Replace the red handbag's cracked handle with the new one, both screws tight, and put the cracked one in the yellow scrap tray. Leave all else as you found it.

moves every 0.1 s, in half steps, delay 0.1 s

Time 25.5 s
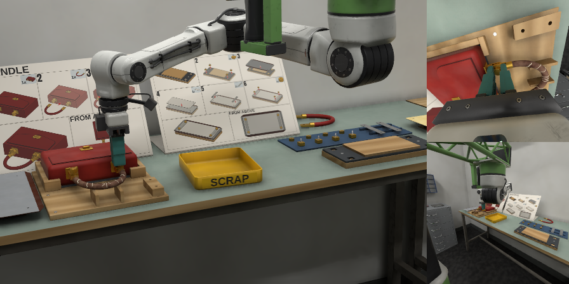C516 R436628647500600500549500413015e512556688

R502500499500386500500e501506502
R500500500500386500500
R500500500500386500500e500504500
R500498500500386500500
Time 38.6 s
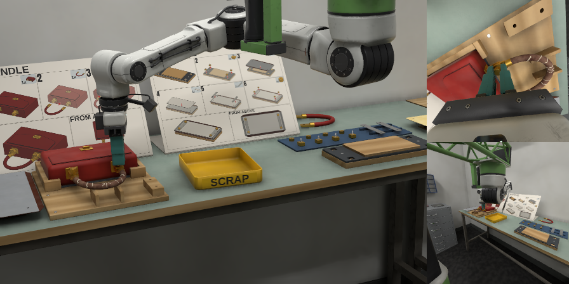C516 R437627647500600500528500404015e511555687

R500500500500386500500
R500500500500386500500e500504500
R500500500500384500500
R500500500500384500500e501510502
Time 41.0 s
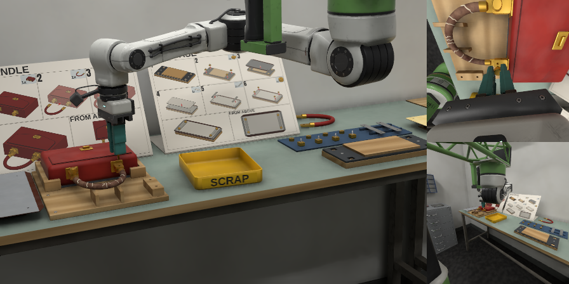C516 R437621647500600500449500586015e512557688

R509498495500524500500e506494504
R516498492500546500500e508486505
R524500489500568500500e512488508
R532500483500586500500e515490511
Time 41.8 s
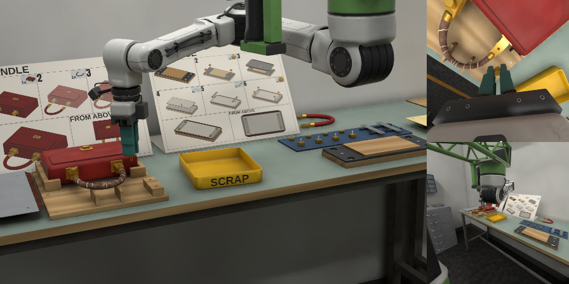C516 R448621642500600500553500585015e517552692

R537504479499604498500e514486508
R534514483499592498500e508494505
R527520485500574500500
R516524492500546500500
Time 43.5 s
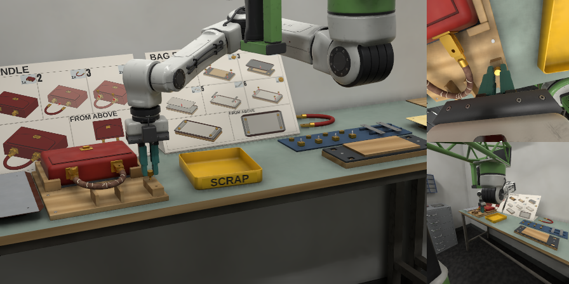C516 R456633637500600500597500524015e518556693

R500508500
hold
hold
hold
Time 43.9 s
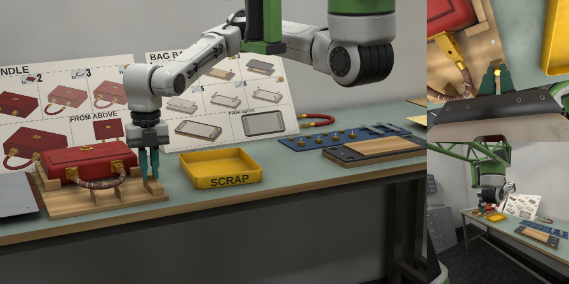C516 R456634637500600500597500524015e518557693

R500500500500502500510
R500500500500502500508e500496500
Re500496500
hold
hold
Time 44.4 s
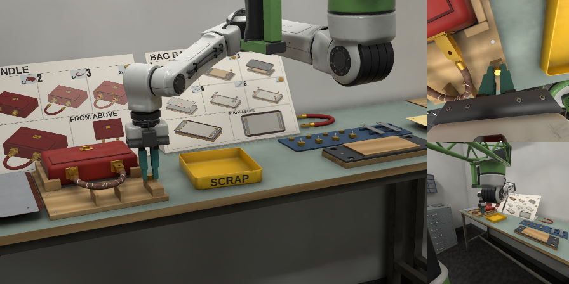C516 R456634637500600500597500523022e518557693

hold
R500492500
R500480500
R502464499
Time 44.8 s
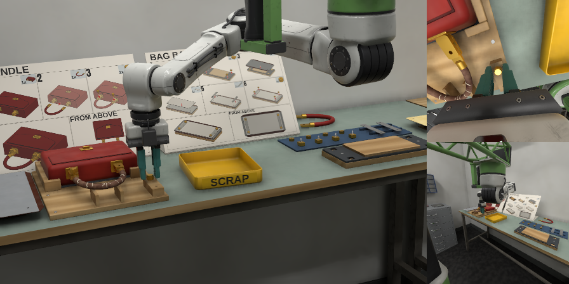C516 R456632637500600500597500523023e518556693

R502448499e506466500
R496444500500510500500e502462495
R487456501500528500500e496468491
R474474499500554500500e489482487
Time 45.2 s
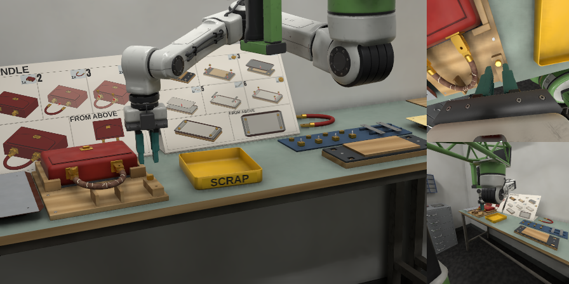C516 R455622637500600500599500514023e519549693

R461488500500582500500e478492481
R455496500500600500500e474496478
R452498499500610500500e470494473
R451500500500612500500e469494471
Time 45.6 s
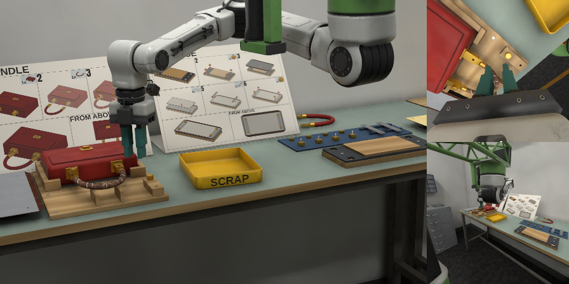C516 R445621637500600500584500446023e513547688

R451500500500612500500e469494469
R451500500500612500500e471496470
R451500500501612502500e471496469
R451500500501612502500e472496468
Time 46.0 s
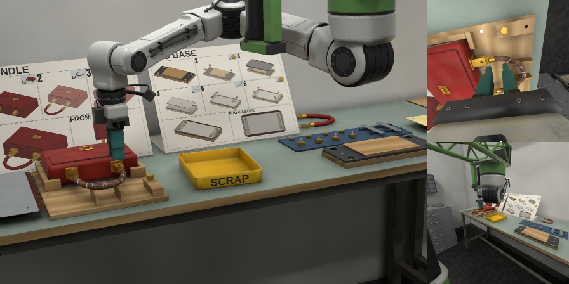C516 R435621637500600500517500401023e507546681

R451498500500612500500e471496464
R449498501500614500500e470498462
R451500500501614502500e470498460
R451500500501612502500e471500460
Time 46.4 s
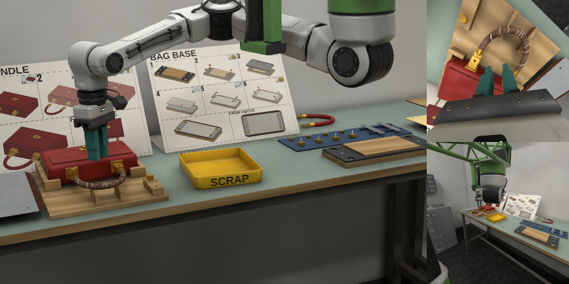C516 R422621637500600500429500429023e500546673

R451498500500612500500e470504456
R453502501500604500500e470508456
R459508499501592502500e474510461
R470516499501570502500e479512469
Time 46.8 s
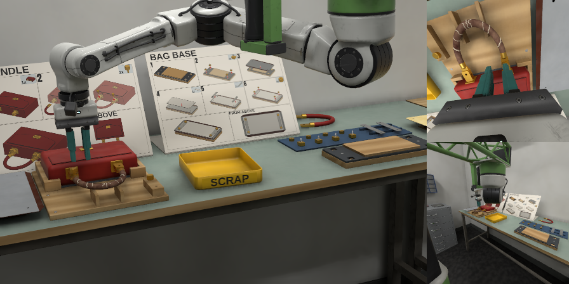C516 R414622637500600500401500488023e494547663

R482524498500544500500
R492528501500522500500
R496526501
R500518500
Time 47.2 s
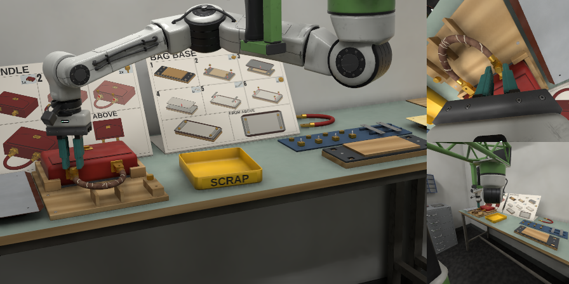C516 R411627637501600500400501510023e492551660

R499508498
R500500500
hold
hold
R500498500500500500478
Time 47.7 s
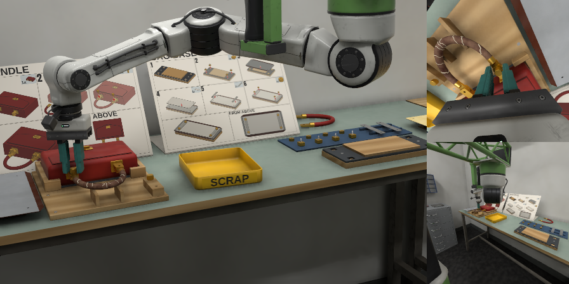C516 R411628637500600500400500509023e492552660

hold
hold
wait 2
R502500499
hold
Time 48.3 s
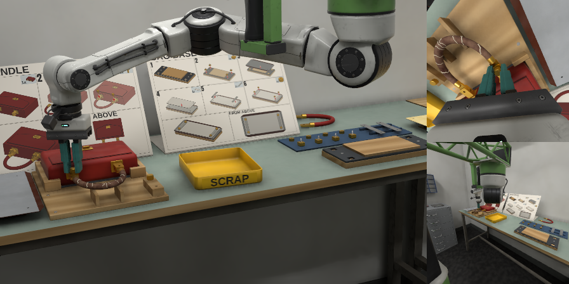C516 R411628637500600500400500509014e492552660

hold
R502500499500474500500
R502500499500428500500e501506504
R500500500500396500500
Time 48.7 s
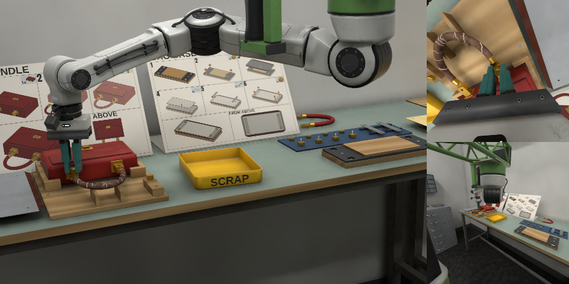C516 R411628637500600500403500475014e492552661

R500500500500386500500e500514504
R500500500500386500500
R500500500500386500500e501510504
R499500498500384500500
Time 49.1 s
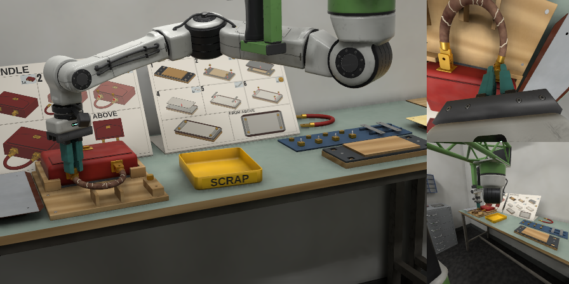C516 R411628637500600500446500416014e492555662

R499500498500384500500e498510501
R499500498500386500500
R499500498500386500500e503508503
R499500498500384500500
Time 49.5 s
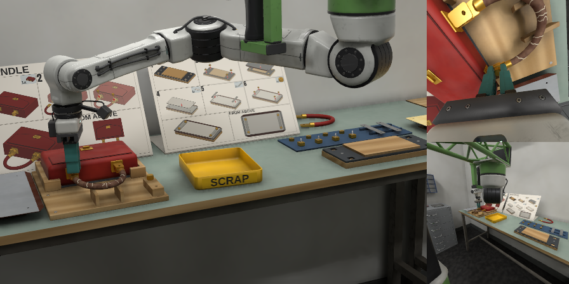C516 R411628638500600500528500404014e493557663

R499500496500384500500e503508501
R499500496500386500500
R500500496500386500500e500504500
R500498496500384500500
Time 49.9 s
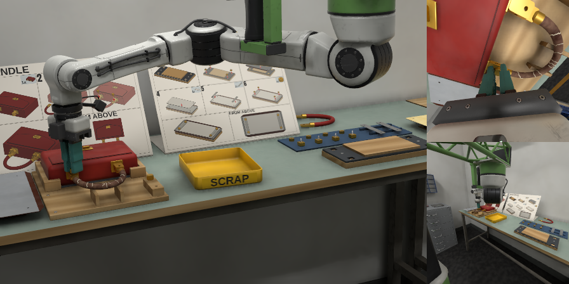C516 R411628638500600500595500468014e493559663

R500498496500384500500e501508502
R500498496498384501500
R501498497498384501500e499504503
R501498497500386500500
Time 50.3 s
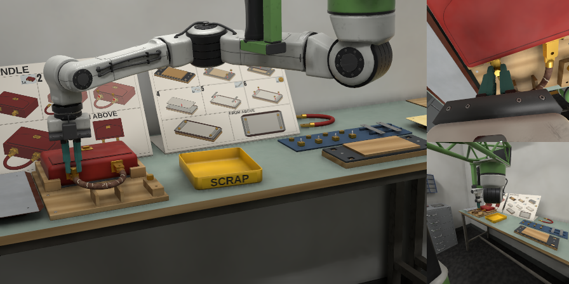C516 R411628637500600500586500551014e493561664

R501498497500386500500e497500499
R501498497499384498500
R501498497499384498500
R501498497499386498500e502506499
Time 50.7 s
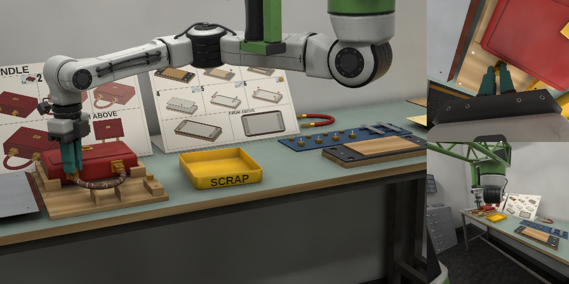C516 R411628637500600500528500596014e493562664

R501498497500386500500
R502498499500410500510e501500502
R502498499500456500506
hold
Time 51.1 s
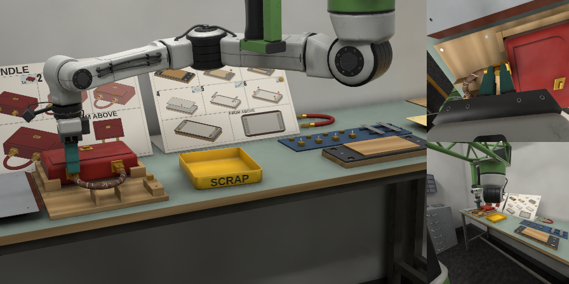C516 R411628637500600500467500595014e493563664

hold
hold
hold
R500498500500526500500
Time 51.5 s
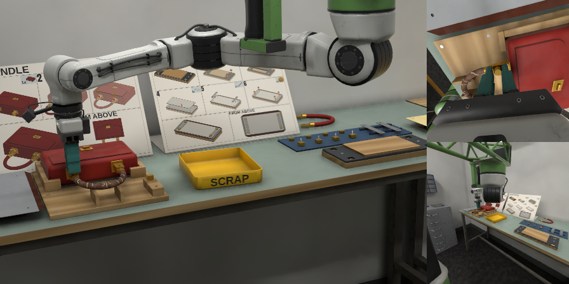C516 R411628637500600500467500594020e493563664

R500492500500572500500e499490498
R500490500500604500500e499490498
R500494500500614500500e502492499
R500498500500616500500
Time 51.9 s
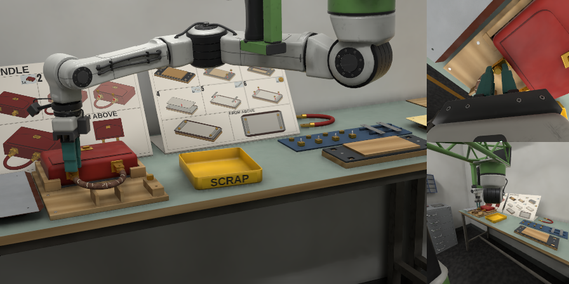C516 R411627637500600500533500595020e493561664

R500498500500616500500e499494498
R500500500500616500500
R500498500500616500500e499488496
R502500499500616500500
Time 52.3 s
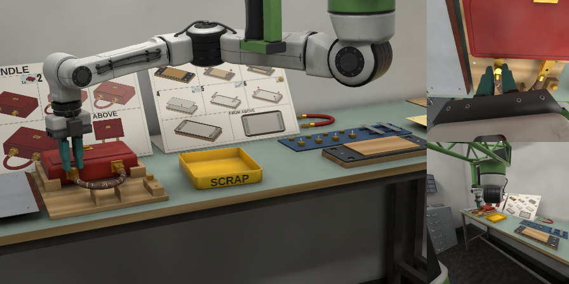C516 R411627637500600500593500536020e493560663

R500498500500616500500e499490496
R501500502500616500500
R500498500500618500500e499490496
R500498500500618500500
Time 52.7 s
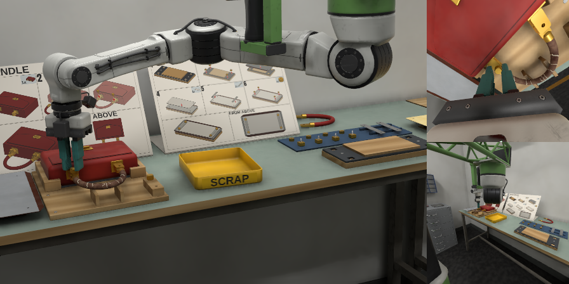C516 R411626637500600500582500443020e493558663

R500498500500616500500
R502502499500616500500e502492499
R502500499500616500500
R500498500500616500500e498486494
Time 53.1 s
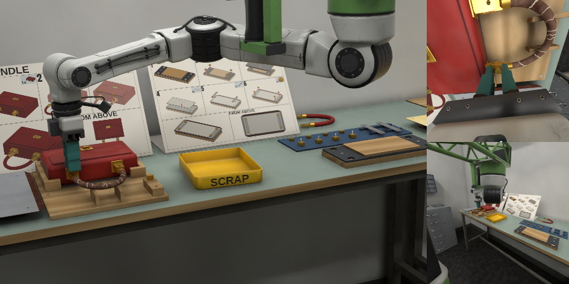C516 R411627637500600500510500400020e492556663

R500498500498616501500
R500498500500616500500e500486496
R500500500500616500500
R499498498500616500500e500488496
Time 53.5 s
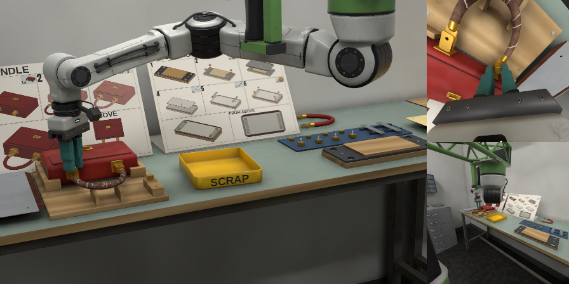C516 R411627637500600500439500421020e492554662

R503500501500616500500
R500502500500616500500e500486494
R500508500500616500500
R500506500500590500500
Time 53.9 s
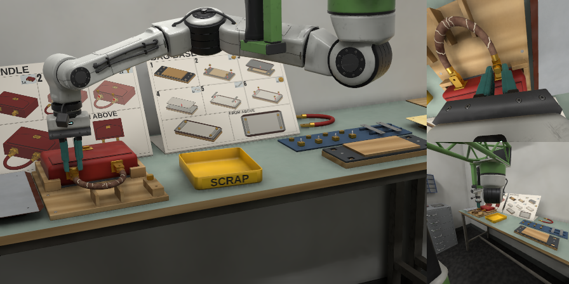C516 R411627637500600500400500496020e492552660

R502504499500544500500
hold
R500498500
hold
R500498500500500500480
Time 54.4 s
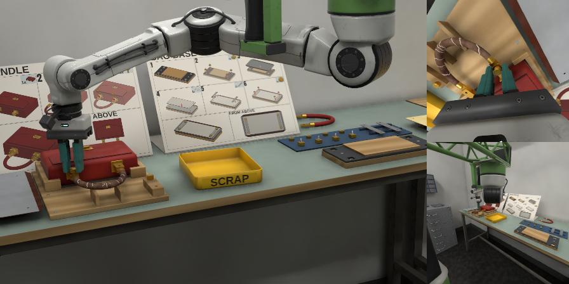C516 R411628638500600500401500515020e492552660

hold
hold
hold
hold
hold
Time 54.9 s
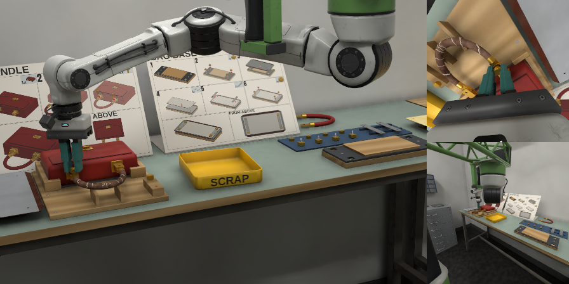C516 R411628637500600500401500515015e492552660

R500500500500474500500e499498498
R500500500500428500500
R500500500500396500500e502512506
R500500500500386500500
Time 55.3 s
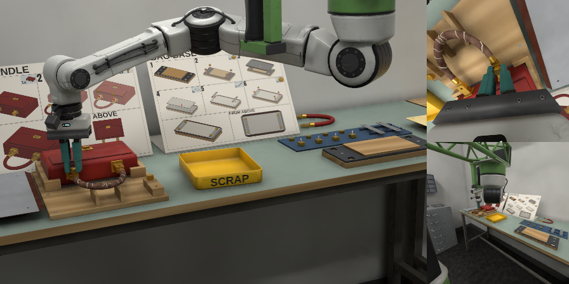C516 R411628637500600500402500481015e492553661

R500500500500384500500e504508505
R500500500498384501500
R500500500500384500500e501510504
R500498500500384500500
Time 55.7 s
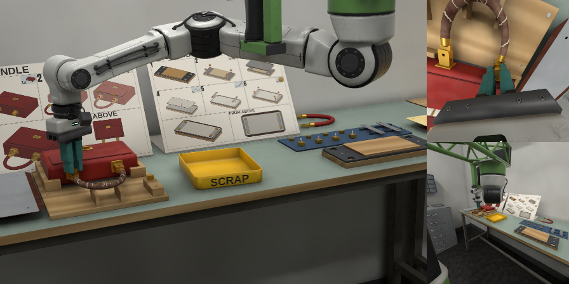C516 R411628637500600500451500413015e492555662

R500498500500384500500e501508504
R500498500500384500500
R500498500500384500500e501510504
R501498502500384500500
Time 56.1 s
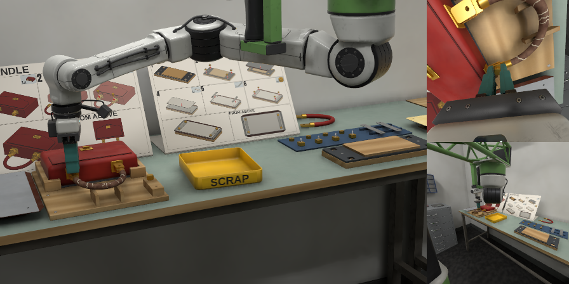C516 R411628637500600500535500406015e492558663

R501498502500382500500e501508504
R501500502500382500500
R501498502500384500500e498506501
R501498502500384500500
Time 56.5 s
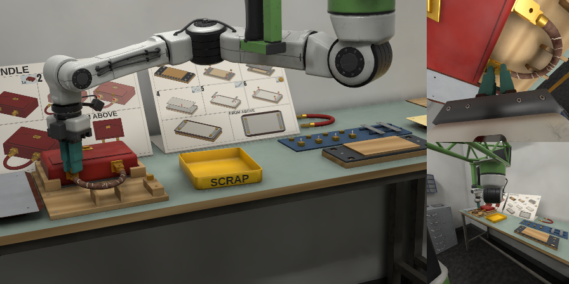C516 R411628637500600500594500466015e493560663

R501498502500384500500e500500500
R501498502500384500500
R501498502500384500500
R499498503500384500500e500506500
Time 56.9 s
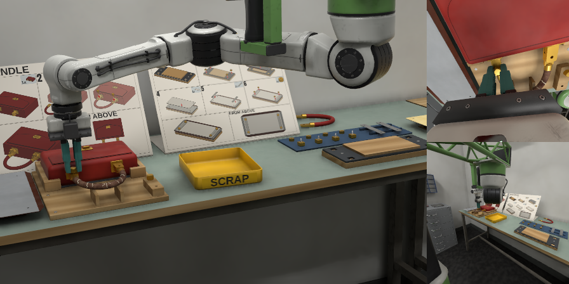C516 R411628637500600500587500550015e493561664

R499498503500384500500
R500498500501384502500e498498501
R500498500501384502500
R500498500500384500500e499500498
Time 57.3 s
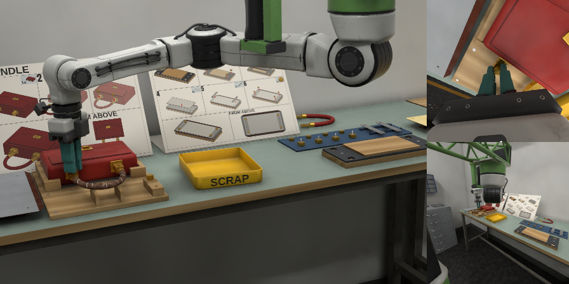C516 R411628637500600500518500598015e493562664

R500498500500410500510
R500498500500456500506
R502498499500488500500
hold
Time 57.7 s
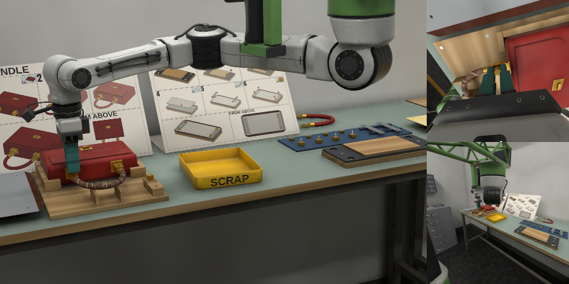C516 R411628638500600500467500594024e493562664

R500498500500526500500
R500494500500572500500
R499492498500604500500e499490498
R500494500500616500500e499484498
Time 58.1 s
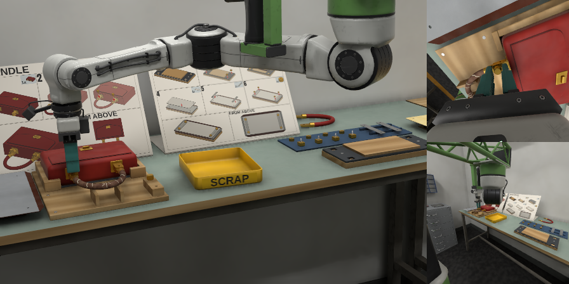C516 R411627637500600500501500600021e493561664

R500498500500616500500
R502502499500616500500
R502498499500616500500e501494502
R500500500500616500500
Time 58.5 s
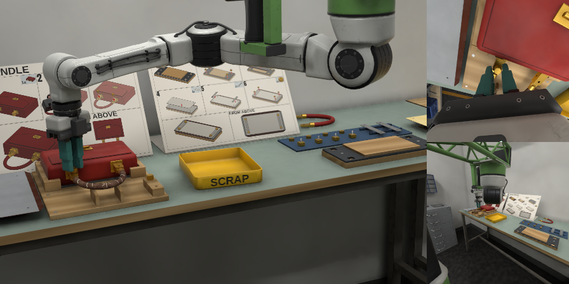C516 R411627637500600500577500564021e493560664

R500500500502616499500e498490494
R500500500500616500500
R500496500500616500500e499488496
R500498500500616500500
